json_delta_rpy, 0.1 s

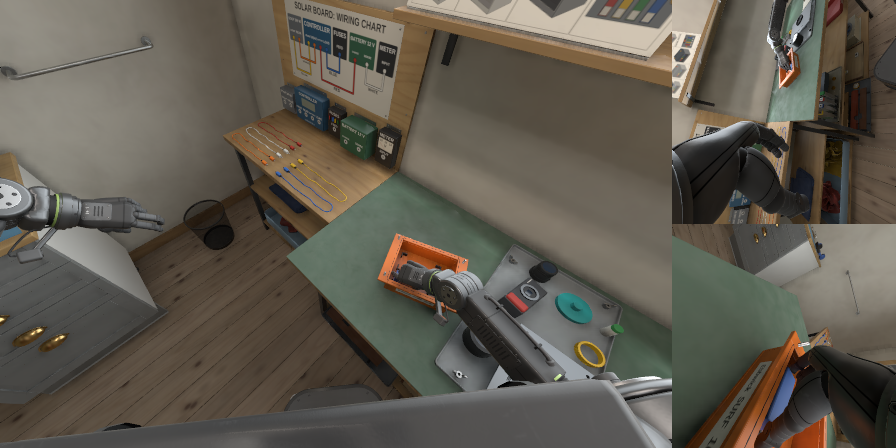R 419 -243 864, 36 -22 -91, 53 85 0, 55, tips 11 -7 104, 11 85 105, 5 36 58, -9 35 51, -19 34 46. L 496 402 1091, 42 3 -91, -9 100 0, 56, tips 13 -5 105, 20 -74 106, 5 -74 106, -8 -34 55, -18 -33 50. Base. Head -5 52. Camera 127 -5 1535, 61 -5 -79, -9 -100 0

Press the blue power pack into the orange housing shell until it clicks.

{"right": {"grip": 0.69, "ring": {"ring_x": 0.0, "ring_y": -0.5, "ring_z": 1.5}}}
